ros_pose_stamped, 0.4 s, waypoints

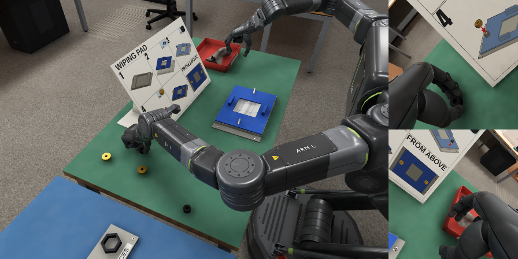R 513 -267 142, 0 0 -100, 100 -1 0, 50, tips 15 14 124, 24 79 125, 7 79 125, -10 41 66, -22 39 59. L 663 270 15, 0 0 -100, -97 26 0, 14, tips 15 -32 124, 24 -58 125, 7 -63 125, -9 -40 58, -21 -41 52. Base. Camera 250 753 720, 29 -64 -71, -91 -42 0
right_pose: {position: {x: 0.5134, y: -0.2668, z: 0.1425}, orientation: {x: 0.710, y: 0.704, z: 0.001, w: 0.001}}
right_gripper: {position: 0.0502}
right_thumb: {thumb_x: 0.0146, thumb_y: 0.0139, thumb_z: 0.1243}
right_index: {index_x: 0.0235, index_y: 0.0788, index_z: 0.1251}
right_middle: {middle_x: 0.0069, middle_y: 0.0795, middle_z: 0.1249}
right_ring: {ring_x: -0.0095, ring_y: 0.0406, ring_z: 0.0662}
right_little: {little_x: -0.0215, little_y: 0.0394, little_z: 0.0591}
left_pose: {position: {x: 0.6635, y: 0.2696, z: 0.0148}, orientation: {x: 0.609, y: -0.793, z: -0.001, w: 0.001}}
left_gripper: {position: 0.0137}
left_thumb: {thumb_x: 0.0153, thumb_y: -0.0318, thumb_z: 0.1244}
left_index: {index_x: 0.0242, index_y: -0.0584, index_z: 0.1252}
left_middle: {middle_x: 0.0065, middle_y: -0.0626, middle_z: 0.1246}
left_ring: {ring_x: -0.0095, ring_y: -0.0403, ring_z: 0.0579}
left_little: {little_x: -0.0214, little_y: -0.0407, little_z: 0.0520}
base: {forward: 0.0000, left: 0.0000, turn_left: 0.000}

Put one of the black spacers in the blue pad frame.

right_pose: {position: {x: 0.5136, y: -0.2667, z: 0.1424}, orientation: {x: 0.710, y: 0.704, z: 0.001, w: 0.001}}
right_gripper: {position: 0.0504}
right_thumb: {thumb_x: 0.0147, thumb_y: 0.0140, thumb_z: 0.1243}
right_index: {index_x: 0.0235, index_y: 0.0787, index_z: 0.1251}
right_ring: {ring_x: -0.0095, ring_y: 0.0406, ring_z: 0.0664}
right_little: {little_x: -0.0214, little_y: 0.0393, little_z: 0.0588}
left_pose: {position: {x: 0.6561, y: 0.2568, z: 0.0694}, orientation: {x: 0.609, y: -0.793, z: -0.001, w: 0.001}}
left_gripper: {position: 0.0003}
left_thumb: {thumb_x: 0.0162, thumb_y: -0.0418, thumb_z: 0.1214}
left_index: {index_x: 0.0232, index_y: -0.0533, index_z: 0.1242}
left_middle: {middle_x: 0.0063, middle_y: -0.0577, middle_z: 0.1227}
left_ring: {ring_x: -0.0105, ring_y: -0.0413, ring_z: 0.0569}
left_little: {little_x: -0.0214, little_y: -0.0417, little_z: 0.0510}
